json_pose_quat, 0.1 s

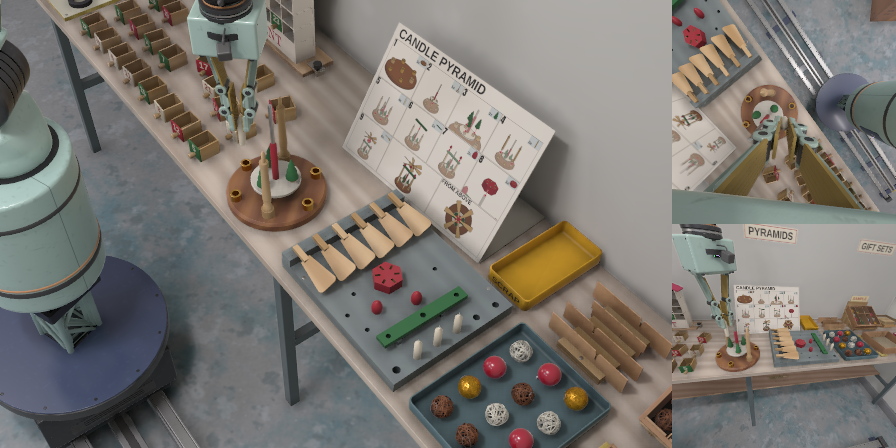R 253 -440 202, -2 -2 -100, -42 91 -1, 12. Base. Camera -647 -1267 1281, 54 37 -75, 56 -83 -1
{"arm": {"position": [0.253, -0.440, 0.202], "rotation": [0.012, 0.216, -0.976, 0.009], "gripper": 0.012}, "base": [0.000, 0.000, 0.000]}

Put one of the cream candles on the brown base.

{"arm": {"position": [0.291, -0.408, 0.160], "rotation": [-0.001, 0.217, -0.976, 0.001], "gripper": 0.000}}
